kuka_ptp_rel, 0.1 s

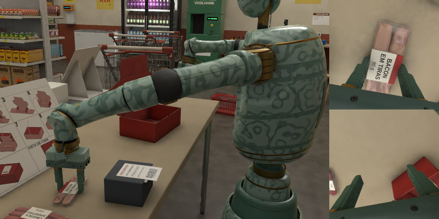R joints 91 65 -82 117 114 -93 30, 472 -267 152, 17 19 -97, -75 66 0, 82. L joints 92 56 -111 47 129 -80 -65, 528 569 15, -1 0 -100, 97 25 -1, 51. Torso joints 284. Base. Camera -4 1207 502, 34 -89 -29, -93 -37 2

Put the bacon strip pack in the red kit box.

L: PTP_REL {A1 1.23, A2 0.75, A3 -0.16, A4 1.74, A5 -0.43, A6 -0.78, A7 1.37}
L: GRIP(41.6)
